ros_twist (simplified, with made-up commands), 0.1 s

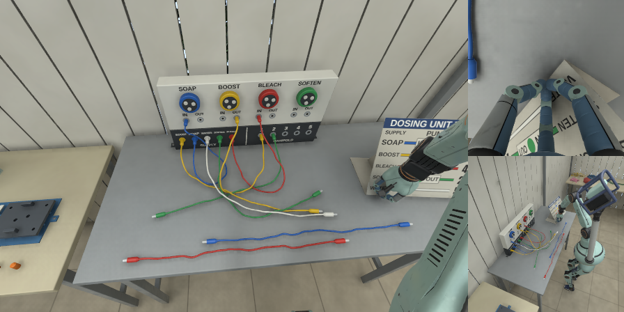R 387 -364 29, 14 -11 -98, 98 -8 15, 0, tips 0 -7 147, 7 4 147, -6 4 148. Base. Head -6 49. Camera 50 202 676, 66 -7 -75, -10 -99 0

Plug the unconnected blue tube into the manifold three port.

twist: {linear: {x: 0.057, y: 0.014, z: -0.001}, angular: {x: 0.00, y: 0.00, z: 0.00}}
gripper: {position: 0.000}
thumb: {thumb_x: 0.000, thumb_y: 0.000, thumb_z: 0.000}
index: {index_x: 0.000, index_y: 0.000, index_z: 0.000}
middle: {middle_x: 0.000, middle_y: 0.000, middle_z: 0.000}
cmd_vel: {linear: {x: 0.000, y: 0.000}, angular: {z: 0.00}}
head: {pan: 0.00, tilt: 0.00}
